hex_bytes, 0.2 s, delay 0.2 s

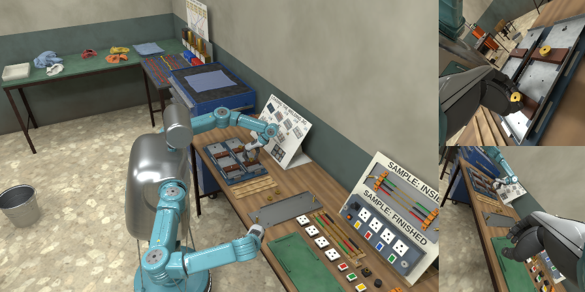R 102 1007 790, 12 97 23, 43 -26 87, 22, tips 15 29 124, 22 65 125, 4 65 125. L 141 1132 1480, 0 100 -1, 100 0 1, 21, tips 17 -27 124, 24 -63 125, 5 -63 126. Base. Camera 1198, -2 57 82, 100 4 0

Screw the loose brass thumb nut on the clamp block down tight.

800800800800800800C518008008008008008008008008007FF8048007FC7FF291AF47F782E8017FC7C88018027CB7FF800800800
